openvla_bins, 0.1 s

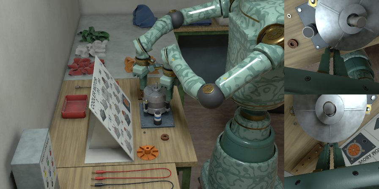R 6 -38 1618, 2 85 53, -50 46 -73, 9. L 120 13 1535, 0 84 54, 50 -47 73, 9. Base. Camera 946, -1 -85 -53

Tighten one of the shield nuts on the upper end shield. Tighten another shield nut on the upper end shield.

129 128 129 128 166 152 15 127 128 127 126 167 153 14 128 128 128
